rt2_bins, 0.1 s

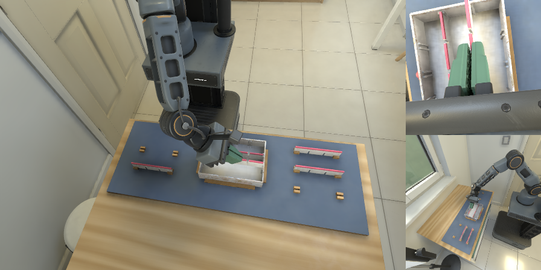R 508 303 86, -3 70 -71, 100 4 0, 2. Base. Camera 809 346 684, -50 -20 -84, -23 97 -9

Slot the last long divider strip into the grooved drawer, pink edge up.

0 128 129 127 128 128 128 255 128 128 128
